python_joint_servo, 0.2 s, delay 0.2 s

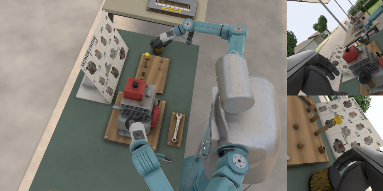R joints 130 109 -128 88 129 -36 -81, 447 -595 807, 37 -11 -92, 82 50 26, 70, tips 15 4 125, 21 89 125, 4 89 125. L joints 116 67 -67 105 128 -69 -23, 479 211 1128, 12 -32 -94, -35 87 -34, 41, tips 15 -19 125, 21 -74 126, 4 -74 125. Torso joints 186. Base. Camera 459 779 2169, 1 -59 -81, -99 -14 9
right.servo_j([2.270, 1.897, -2.240, 1.541, 2.256, -0.628, -1.410])
right.gripper.move(0.070)
right.move_thumb(0.015, 0.004, 0.125)
right.move_index(0.021, 0.089, 0.125)
right.move_middle(0.004, 0.089, 0.125)
left.servo_j([2.027, 1.174, -1.168, 1.829, 2.231, -1.200, -0.398])
left.gripper.move(0.041)
left.move_thumb(0.015, -0.019, 0.125)
left.move_index(0.021, -0.074, 0.126)
left.move_middle(0.004, -0.074, 0.125)
torso.move(0.186)
base.move(0.000, 0.000, 0.000)

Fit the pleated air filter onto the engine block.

right.servo_j([2.289, 1.890, -2.285, 1.525, 2.282, -0.615, -1.446])
right.gripper.move(0.068)
right.move_thumb(0.015, 0.006, 0.125)
right.move_index(0.021, 0.087, 0.125)
right.move_middle(0.004, 0.087, 0.125)
left.gripper.move(0.040)
left.move_thumb(0.015, -0.018, 0.124)
left.move_index(0.021, -0.075, 0.126)
